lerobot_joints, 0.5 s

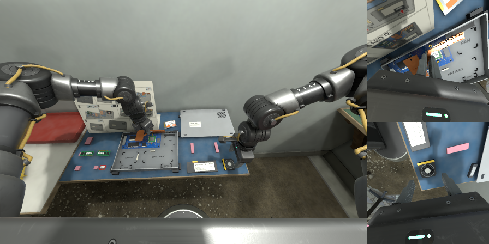R joints 103 31 -126 134 -60 -12 -86, 374 -232 89, 1 0 -100, 100 5 1, 68. L joints 93 28 -112 100 -64 -4 -56, 532 198 72, 7 -6 -100, -60 -80 0, 8. Torso joints 773. Base. Head 0 50. Camera 127 0 642, 64 0 -77, 0 -100 0
{"right_j1.pos": 102.7, "right_j2.pos": 30.6, "right_j3.pos": -126.4, "right_j4.pos": 133.7, "right_j5.pos": -60.5, "right_j6.pos": -11.9, "right_j7.pos": -86.2, "right_grip.pos": 62, "left_j1.pos": 92.7, "left_j2.pos": 27.9, "left_j3.pos": -112.2, "left_j4.pos": 99.8, "left_j5.pos": -64.4, "left_j6.pos": -4.1, "left_j7.pos": -56.1, "left_grip.pos": 7, "t1.pos": 772.6, "forward.pos": 0.0, "left.pos": 0.0, "turn_left.pos": 0.0, "pan.pos": 0.1, "tilt.pos": 50.3}

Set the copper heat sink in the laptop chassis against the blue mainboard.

{"right_j1.pos": 102.4, "right_j2.pos": 30.5, "right_j3.pos": -126.4, "right_j4.pos": 133.6, "right_j5.pos": -60.4, "right_j6.pos": -12.2, "right_j7.pos": -86.2, "right_grip.pos": 62, "left_j1.pos": 89.4, "left_j2.pos": 19.7, "left_j3.pos": -111.1, "left_j4.pos": 95.1, "left_j5.pos": -64.3, "left_j6.pos": -5.7, "left_j7.pos": -52.4, "left_grip.pos": 0, "t1.pos": 773.5, "forward.pos": 0.0, "left.pos": 0.0, "turn_left.pos": 0.0, "pan.pos": 0.1, "tilt.pos": 50.2}
